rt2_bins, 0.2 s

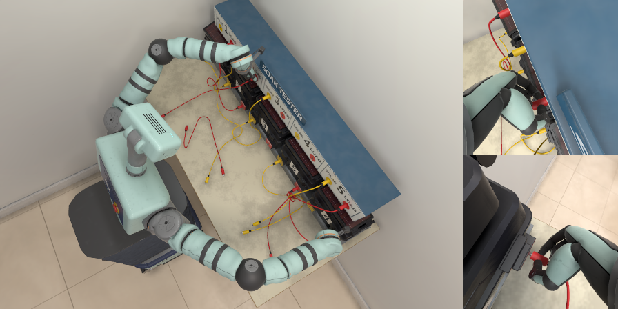R 618 -520 52, 34 51 -79, -10 -81 -57, 2, tips 14 28 89, 16 46 91, 5 38 52. L 670 141 238, 43 -48 -76, 11 -81 57, 0, tips 12 -31 89, 15 -49 91, 6 -37 53. Base. Camera 207 -456 1265, 20 32 -93, 87 -49 2

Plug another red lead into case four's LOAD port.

0 132 129 129 128 128 128 255 128 128 128 128 128 128 128 128 128 128 128 128 128 128 128 255 128 128 128 128 128 128 128 128 128 128 128 128
